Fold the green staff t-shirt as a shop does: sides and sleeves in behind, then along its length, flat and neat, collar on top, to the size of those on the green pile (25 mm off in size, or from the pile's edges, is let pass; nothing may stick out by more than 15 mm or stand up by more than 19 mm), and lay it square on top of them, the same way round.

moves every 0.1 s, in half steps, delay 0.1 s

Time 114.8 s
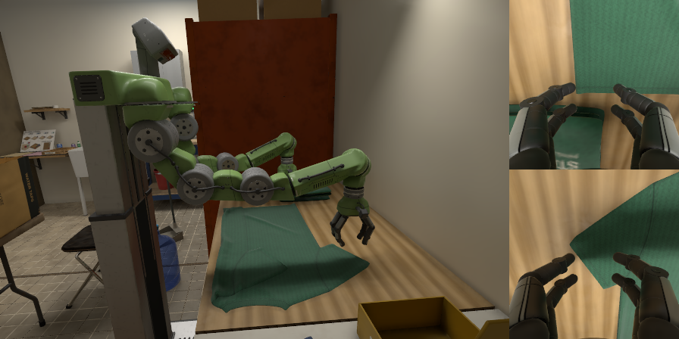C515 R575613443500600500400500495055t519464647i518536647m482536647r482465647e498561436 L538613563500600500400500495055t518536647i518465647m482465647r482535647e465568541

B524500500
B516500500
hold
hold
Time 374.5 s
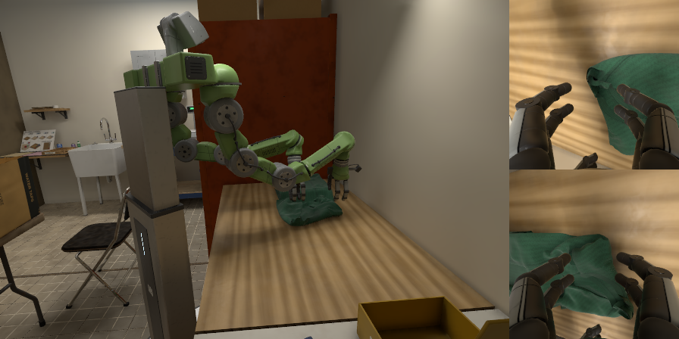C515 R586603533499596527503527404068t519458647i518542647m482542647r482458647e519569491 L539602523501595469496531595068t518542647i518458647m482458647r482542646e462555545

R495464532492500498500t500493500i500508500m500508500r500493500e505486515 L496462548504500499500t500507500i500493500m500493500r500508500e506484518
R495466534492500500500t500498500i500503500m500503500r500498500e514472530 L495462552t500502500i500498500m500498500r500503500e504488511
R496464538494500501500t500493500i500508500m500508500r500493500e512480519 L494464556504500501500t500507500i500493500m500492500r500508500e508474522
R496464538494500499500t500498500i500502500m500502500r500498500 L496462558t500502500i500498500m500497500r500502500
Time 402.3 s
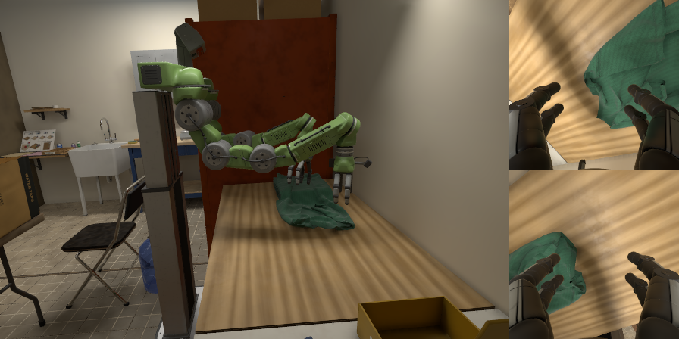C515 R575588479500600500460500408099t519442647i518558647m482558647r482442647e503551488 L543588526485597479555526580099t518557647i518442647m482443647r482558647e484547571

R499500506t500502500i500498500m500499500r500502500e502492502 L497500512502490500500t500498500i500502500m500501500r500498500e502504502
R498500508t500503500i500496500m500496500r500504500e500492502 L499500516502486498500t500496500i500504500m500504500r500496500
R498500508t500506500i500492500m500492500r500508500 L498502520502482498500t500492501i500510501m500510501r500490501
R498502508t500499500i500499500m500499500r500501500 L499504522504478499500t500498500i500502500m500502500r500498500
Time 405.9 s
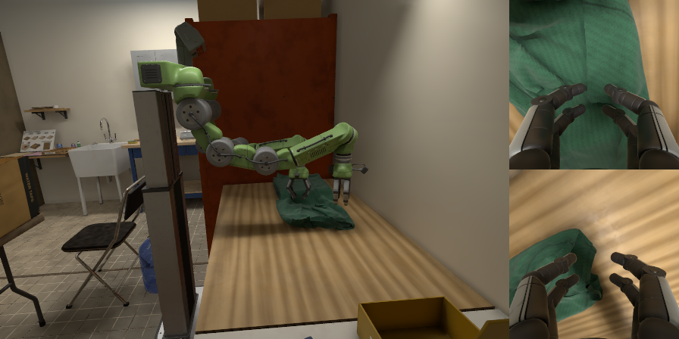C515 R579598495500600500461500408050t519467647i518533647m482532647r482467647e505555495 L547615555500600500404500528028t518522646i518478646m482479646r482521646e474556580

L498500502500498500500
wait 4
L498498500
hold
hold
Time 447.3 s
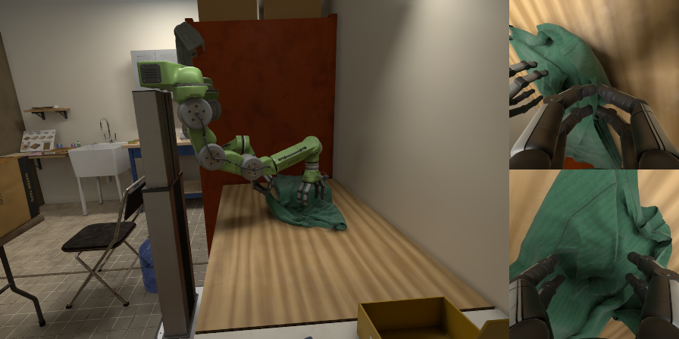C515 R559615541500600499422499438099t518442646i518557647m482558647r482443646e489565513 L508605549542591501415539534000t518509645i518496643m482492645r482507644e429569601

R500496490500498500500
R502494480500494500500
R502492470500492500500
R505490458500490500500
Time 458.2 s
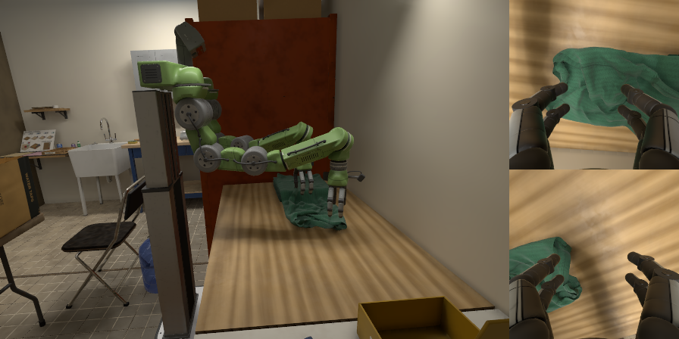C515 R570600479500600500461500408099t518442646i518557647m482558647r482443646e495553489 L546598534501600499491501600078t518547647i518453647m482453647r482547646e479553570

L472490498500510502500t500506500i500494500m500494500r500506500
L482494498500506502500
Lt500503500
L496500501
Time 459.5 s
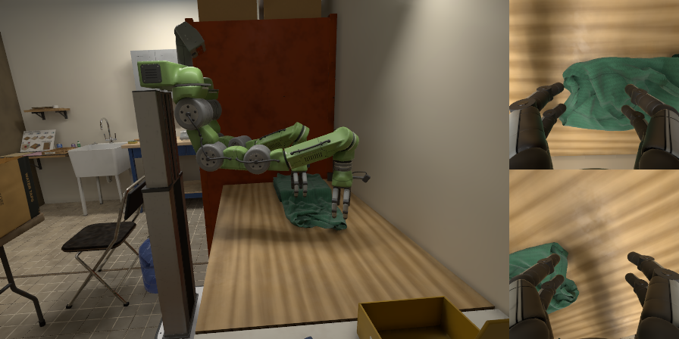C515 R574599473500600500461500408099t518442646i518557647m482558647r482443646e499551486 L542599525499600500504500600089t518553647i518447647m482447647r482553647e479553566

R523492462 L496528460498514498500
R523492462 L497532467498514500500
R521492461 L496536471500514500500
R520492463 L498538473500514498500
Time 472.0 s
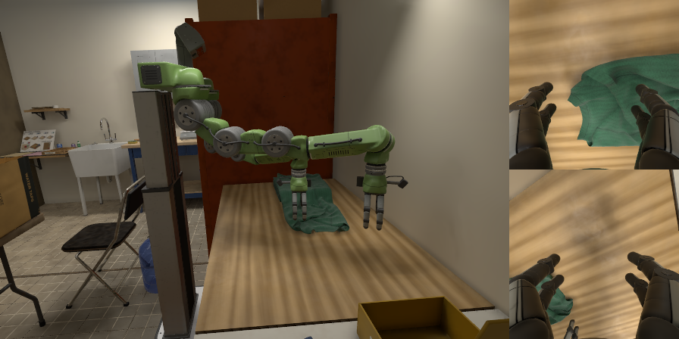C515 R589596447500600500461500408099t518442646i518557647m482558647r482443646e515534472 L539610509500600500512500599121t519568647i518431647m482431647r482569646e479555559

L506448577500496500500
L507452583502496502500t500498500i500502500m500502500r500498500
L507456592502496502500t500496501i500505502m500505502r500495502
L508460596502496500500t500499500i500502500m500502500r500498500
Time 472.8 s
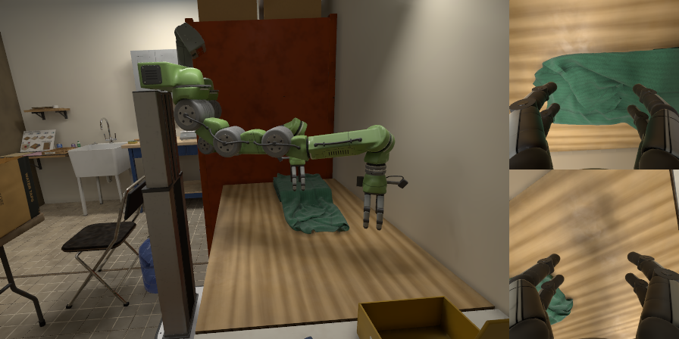C515 R589596447500600500461500408099t518442646i518557647m482558647r482443646e515534471 L543593545500600499506501600106t519562648i518440648m482440648r482559648e475551577

L509480592502496500500t500502498i500496498m500496498r500504498
L508484588t500499500i500501500m500501500r500498500
L508486588500496500500t500493500i500508500m500508500r500491500
L508486588t500499500i500499499m500499499r500502499
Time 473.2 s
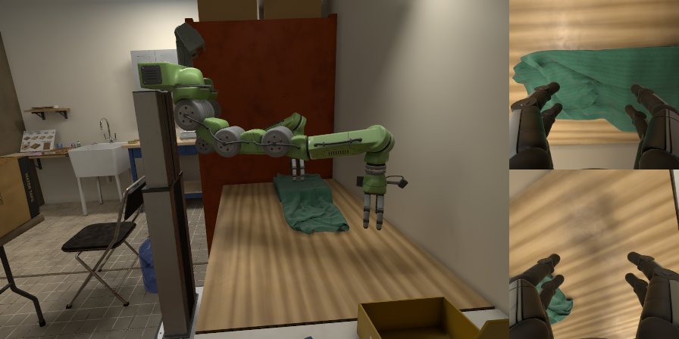C515 R589596447500600500461500408099t518442646i518557647m482558647r482443646e515534471 L546589564500600499503501600106t518562647i518440648m482440648r482559647e474549584

L508486586502496500500
L510488586t500503499i500495498m500495498r500506499
L510488588i500498499m500498499
L509490590500498500500t500499500
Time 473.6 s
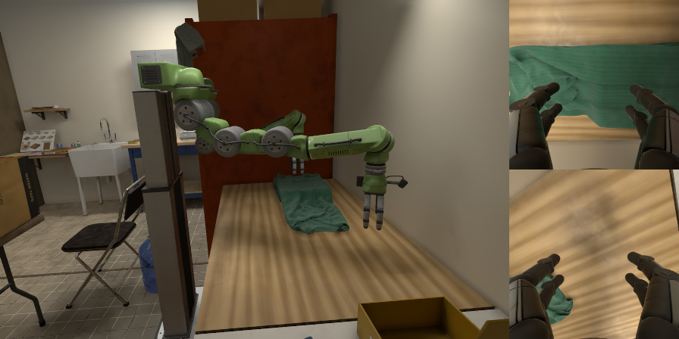C515 R589596447500600500461500408099t518442646i518557647m482558647r482443646e515534471 L549587582500600500501500600105t518561647i518440647m482440647r482560647e475547590

L509490590500496500500
L509490590t500499500i500501500m500501500r500499500
L510492586502496498500
L511492582
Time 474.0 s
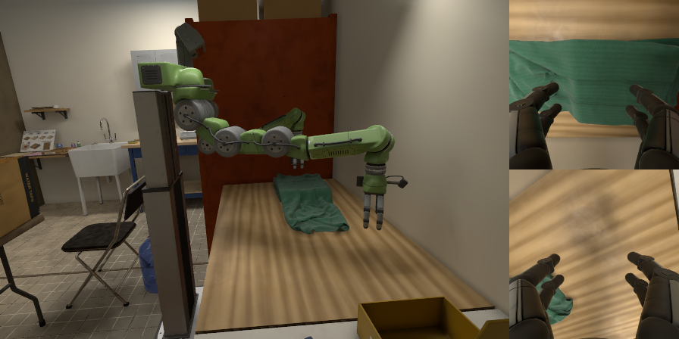C515 R589596447500600500461500408099t518442646i518557647m482558647r482443646e515534471 L552585602500600499499501600103t518559647i518440646m482440646r482559647e478546597

L508494575t500496500i500507501m500507501r500494501e518488529
Re504494501 L508496569500498500500t500499500i500501500m500501500r500499500e515480526
L506496559t500497501i500506501m500506501r500495501e515486524
Re502502500 L504498550502498498500t500501500i500498500m500498500r500502500e512490519
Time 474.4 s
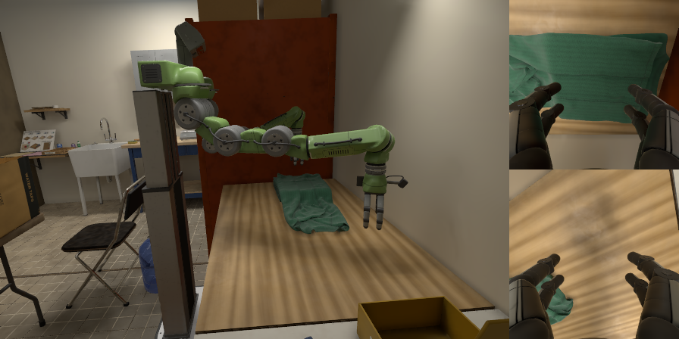C515 R589596448500600500461500408099t518442646i518557647m482558647r482443646e515534471 L554584615499600499497501600098t518557647i518444647m482444647r482557647e481543603

L504498540e511492515
Re504498501 L502498531e510490512
L500498520r500501499
L499498512
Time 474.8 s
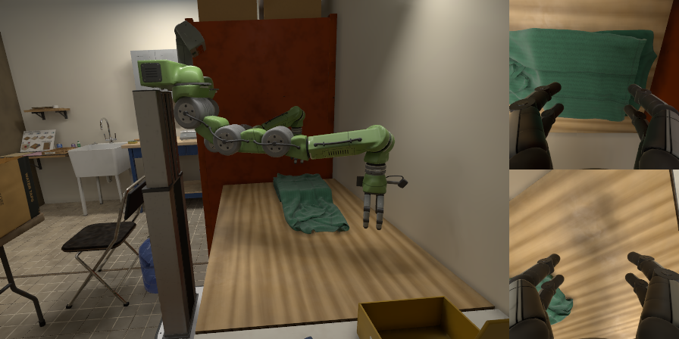C515 R589596447500600500461500408099t518442646i518557647m482558647r482443646e515534471 L555584623500600500497500600099t518558647i518442647m482443647r482558647e482541605

hold
hold
hold
hold
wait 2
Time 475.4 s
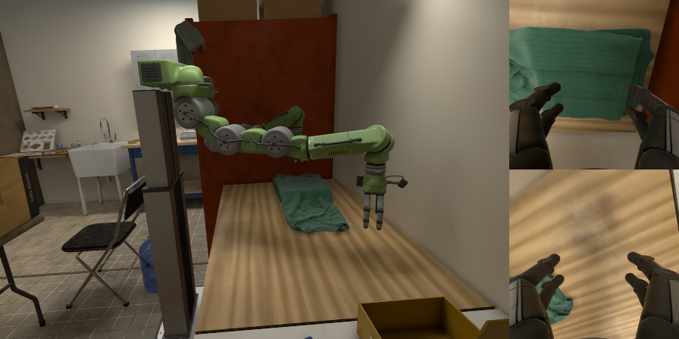C515 R589596447500600500461500408099t518442646i518557647m482558647r482443646e515534471 L555584624500600500497500600100t518558647i518442647m482442647r482558646e483541606

L498500500
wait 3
L499500506
L504504511
L512510519
L519514527
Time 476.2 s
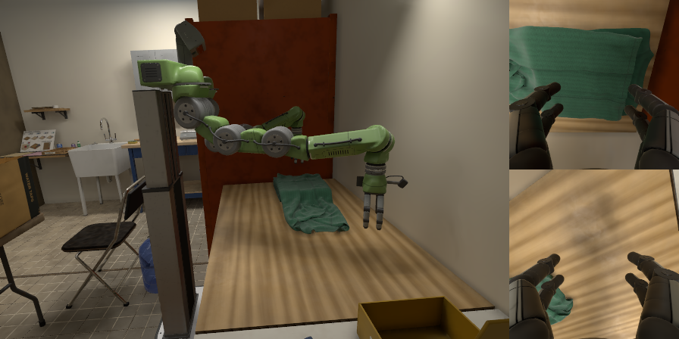C515 R589596447500600500461500408099t518442646i518557647m482558647r482443646e515534471 L556585625500600500497500600100t518558647i518442647m482442647r482558646e484541607

L521516533
L521516533
L521516533
L521516533
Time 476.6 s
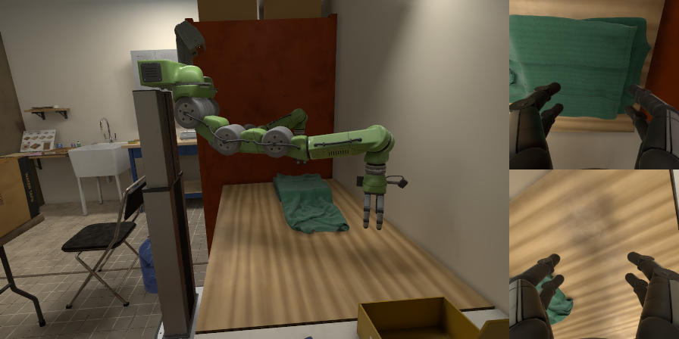C515 R589596448500600500461500408099t518442646i518557647m482558647r482443646e515534471 L562589632499600500497500600100t518558647i518442647m482442647r482558646e490542610

L520516533
L518516529
L514512521
L509506514
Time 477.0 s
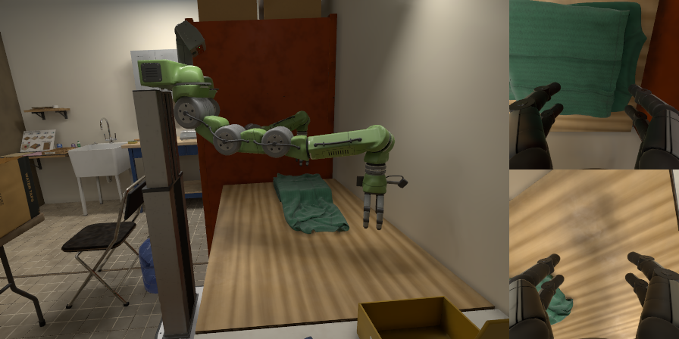C515 R589596448500600500461500408099t518442646i518557647m482558647r482443646e515534471 L567593638499600500497500600100t518558647i518442647m482442647r482558646e494542614

L503500507
hold
hold
hold
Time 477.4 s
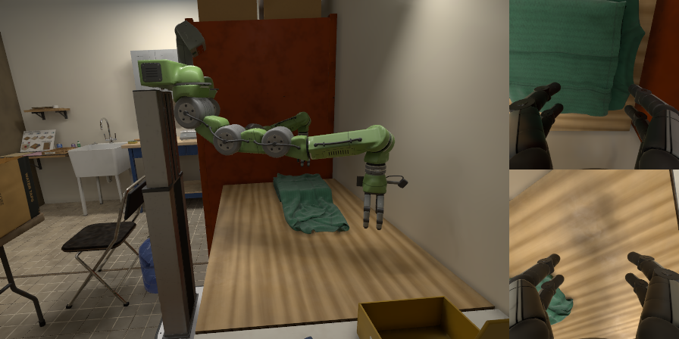C515 R589596448500600500461500408099t518442646i518557647m482558647r482443646e515534471 L567593639500600500497500600100t518558647i518442647m482442647r482558646e495542614

L498500502t500499500i500501500r500499500
L500502502t500497500i500502500m500502500r500497500
L503502503i500503500m500503500r500495501
L505504503t500492500i500511501m500511501r500488501
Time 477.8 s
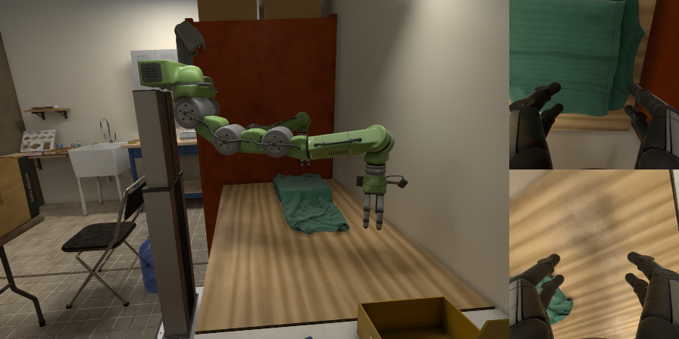C515 R589596448500600500461500408099t518442646i518557647m482558647r482443646e515534471 L568593640500600500497500600096t518556647i518444647m482444647r482556647e495542614

L507506504t500497500i500503500m500503500r500496500
L507508506t500495500i500504500m500503500r500496500
L511510506t500499500i500503499m500502499r500497499
L512510509t500497500i500506499m500506499r500496500
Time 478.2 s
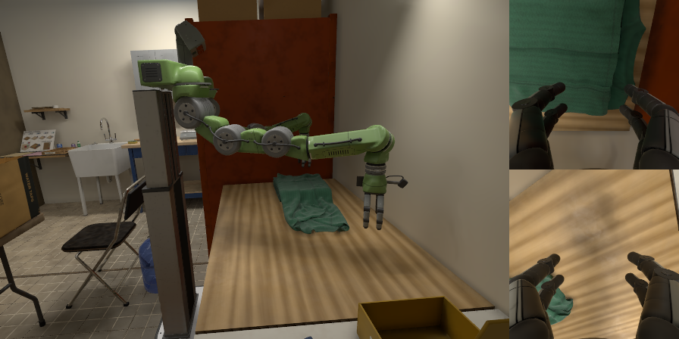C515 R589596448500600500461500408099t518442646i518557647m482558647r482443646e515534471 L570595641500600500497500600086t518551647i518449647m482448647r482550647e497541615

L512512509t500492500i500509500m500510500r500495500
L513514507t500489500i500506500m500511500r500493500
L511516506i500509500m500511500r500489500
L511516506t500494500m500506500r500488500
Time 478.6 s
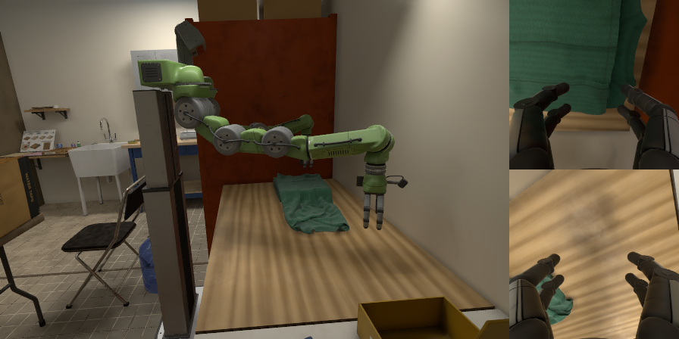C515 R589596448500600500461500408099t518442646i518557647m482558647r482443646e515534471 L573598642500600500497500600069t518542647i518457647m482459647r482543647e501541617

L511516506t500493500i500511500m500505500r500488500
L509516504t500489500i500512500m500507500r500494500
L507516504t500488500i500512500m500512500r500495500
L505516503t500488500i500512500m500512500r500493500
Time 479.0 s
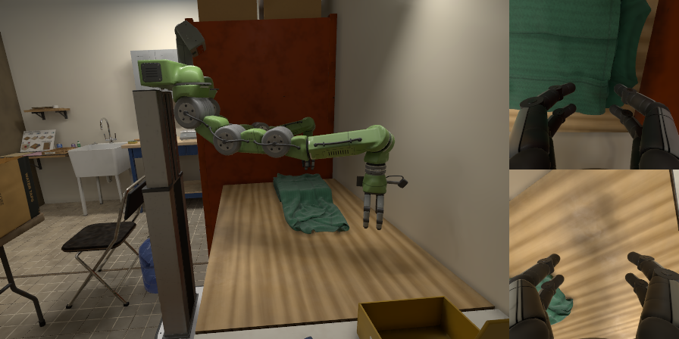C515 R589596448500600500461500408099t518442646i518557647m482558647r482443646e515534471 L576602643500600500497500600048t518532647i518469647m482466647r482532647e503540618

L504516501i500505500m500512500r500488500
L502516500t500494500i500505500m500506500r500489500
L500518498t500495500i500505500m500506500r500495500
L500518500t500495500i500505500m500504500r500495500
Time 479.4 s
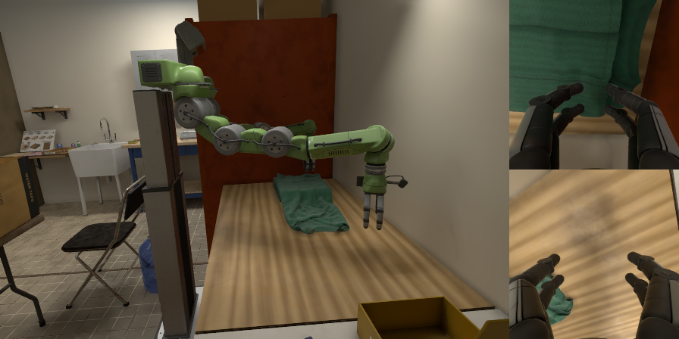C515 R589596448500600500461500408099t518442646i518557647m482558647r482443646e515534471 L577606644500600500497500600029t518522647i518477647m482478647r482521647e504541618

L502518500t500497499i500504499m500504499r500496499
L500520500t500493498i500509497m500510497r500489497e510508502
L500520498t500499499i500502499m500502499r500498499
L498518500t500496499i500505499m500505499r500495499
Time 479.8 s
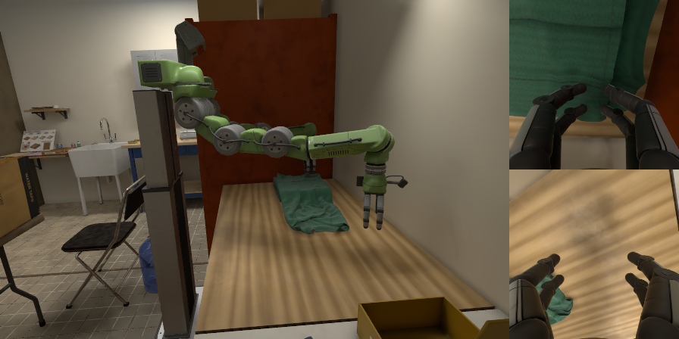C515 R589597448500600500461500408099t518442646i518557647m482558647r482443646e515535471 L578611644500600500497500600014t518515645i518485645m482486645r482514645e505543618

L498516500t500502502i500498502m500497502r500503502
L496516499t500499500i500501500m500501500r500499500
L498512500t500496499i500506498m500507498r500493498
L496508499t500494498
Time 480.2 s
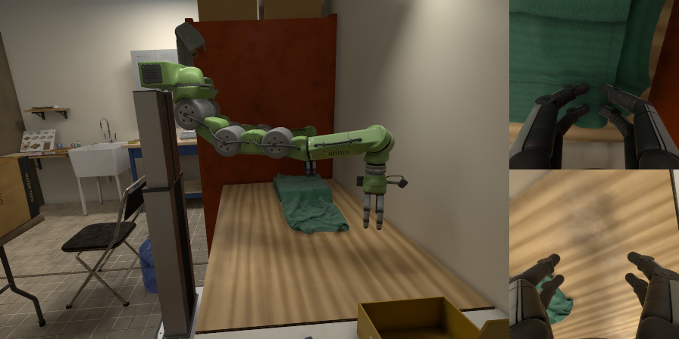C515 R589596448500600500461500408099t518442646i518557647m482558647r482443646e515535471 L579614644500600500497500600015t518515646i518485646m482485646r482514646e506543618

L496506499t500497499i500504499m500505499r500495499
L496504499m500501500r500499500
Lt500501501i500498502m500499501r500501501
Lm500498501r500502501
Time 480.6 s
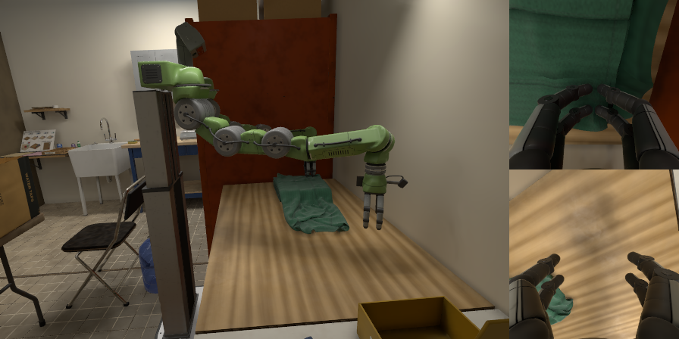C515 R589596447500600500461500408099t518442646i518557647m482558647r482443646e515535471 L579615644500600500497500600006t518512645i518489644m482490645r482509644e506543618

L496498499t500502501i500497501r500503501
L494494499t500501501i500498501r500502501
L492486500
L490476500t500501501
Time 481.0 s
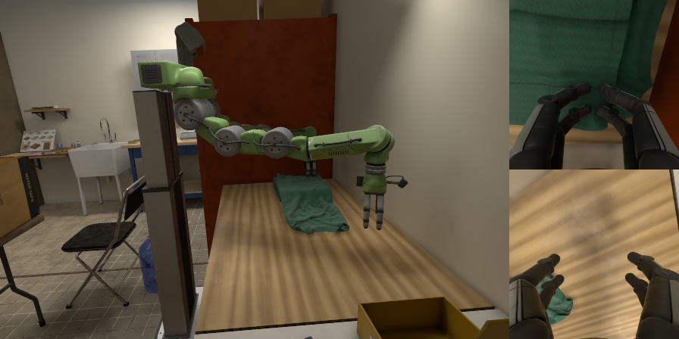C515 R589596448500600500461500408099t518442646i518557647m482558647r482443646e515535471 L578614644500600500497500600010t518513646i518487646m482489645r482511645e505544618

L488470499m500499501r500501501
L486468499
L482474498t500503500i500497501m500495501r500505501
L480484500
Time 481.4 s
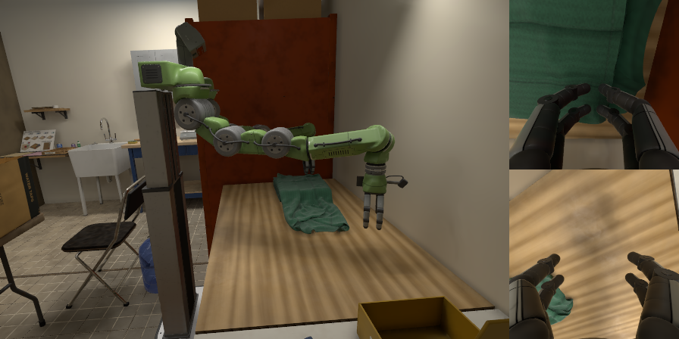C515 R589596448500600500461500408099t518442646i518557647m482558647r482443646e515535471 L576608644500600500497500600011t518514647i518486646m482487646r482512646e502544617

L476494499t500503500
L473496500i500498500r500502500
L467496499
L464496498
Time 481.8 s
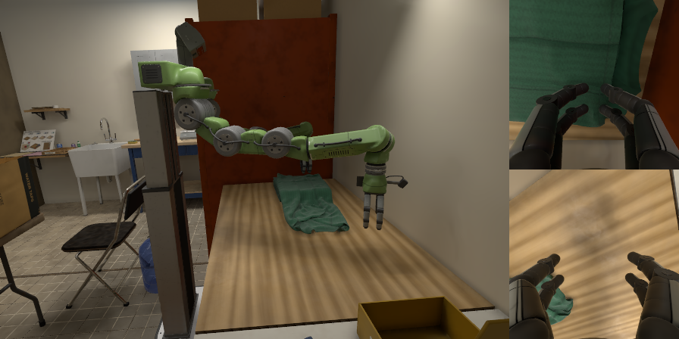C515 R589596448500600500461500408099t518442646i518557647m482558647r482443646e515535471 L571607644500600500497500600017t518517647i518484647m482484647r482516647e498547617

L459496499
L455496501t500501500i500499500m500499500r500501500
L455496501
L455498501r500501500
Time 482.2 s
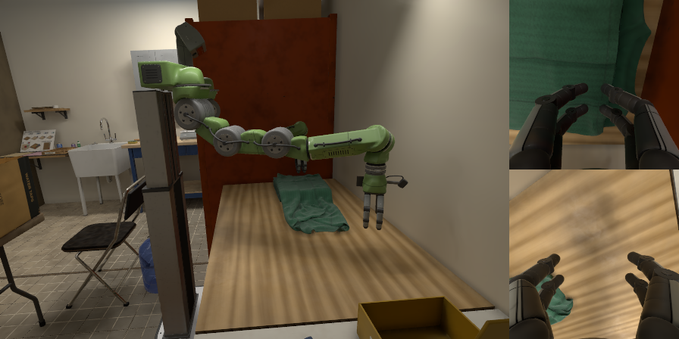C515 R589596448500600500461500408099t518442646i518557647m482558647r482443646e515535471 L562607644501600500497500600018t518517647i518483647m482483647r482517647e490551615

L453498500m500499500
L453498500t500501500r500501500
L453498500
L455498501
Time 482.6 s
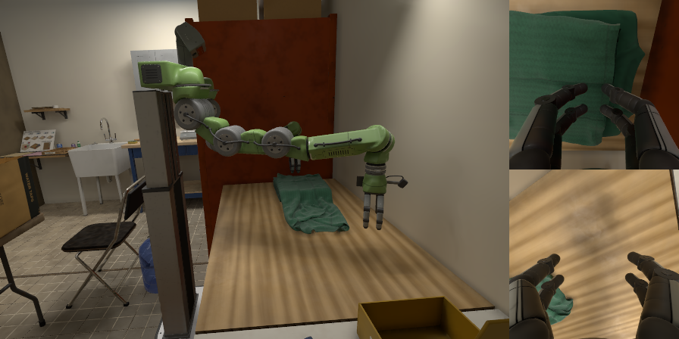C515 R589596448500600500461500408099t518442646i518557647m482558647r482443646e515535471 L552606644501600500497500600020t518518647i518482647m482482647r482518647e482555613

L455500499
L457498499i500499500m500499500r500501500
L461498500
L465500501t500501500
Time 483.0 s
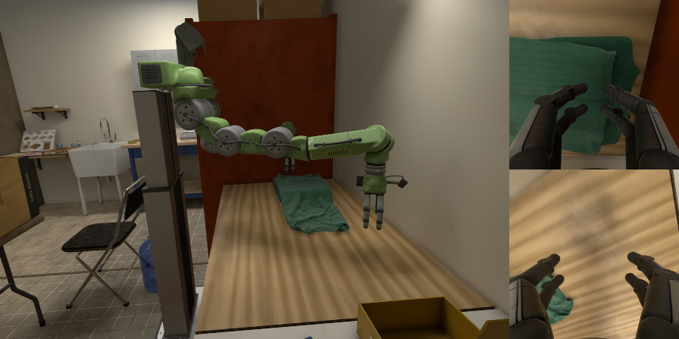C515 R589596448500600500461500408099t518442646i518557647m482558647r482443646e515535471 L545606644501600500497500600020t518518647i518482647m482482647r482518647e475557612

L467500501i500499500
L471500500
L476506499
L480516500
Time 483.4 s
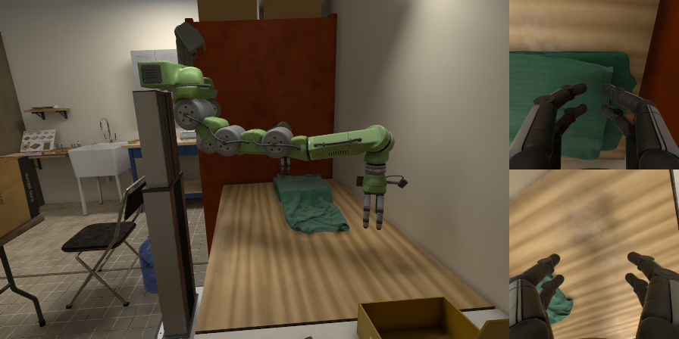C515 R589596448500600500461500408099t518442646i518557647m482558647r482443646e515535471 L539607644500600500497500600022t518519647i518481647m482481647r482519647e470559610

L482526500
L484532501
Re502496500 L486532499e492524498
L490526500
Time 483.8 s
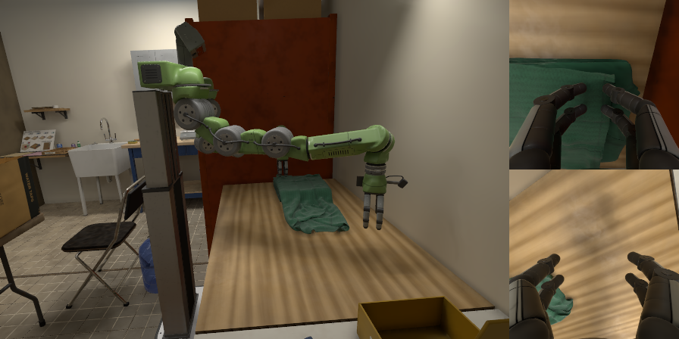C515 R589596448500600500461500408099t518442646i518557647m482558647r482443646e515534471 L536613644500600500497500600022t518519647i518481647m482481647r482519647e468563609

L492518498
L494510499
hold
L496506499m500499500
